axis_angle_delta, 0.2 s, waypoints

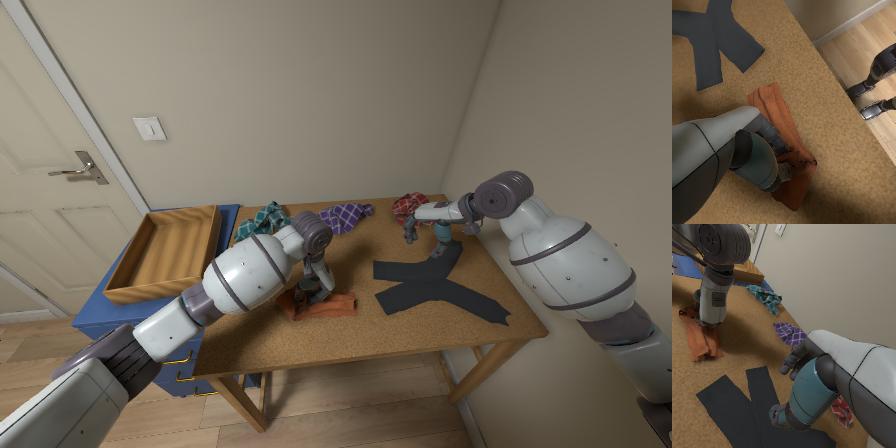R 634 -303 994, 0 0 -100, 82 57 0, 55, tips 21 20 153, 30 96 155, 6 96 154. L 596 50 837, -6 62 -78, -8 78 62, 2, tips 23 -48 152, 31 -70 154, 6 -69 153. Base. Head -6 41. Camera 167 -8 1506, 75 -8 -66, -10 -99 0

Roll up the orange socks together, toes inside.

right position: 0.0 0.0 0.0; gripper: 5.6; thumb: 0.0 0.0 0.0; index: 0.0 0.0 0.0; middle: 0.0 -0.1 0.0
left position: 0.0 -0.1 0.1; rotation: -0.98 -0.17 -0.14 3.7; gripper: 0.0; thumb: 0.0 -1.6 -0.5; index: -0.1 1.2 -0.4; middle: 0.1 0.4 -0.1
base: 0.0 0.0 0.0
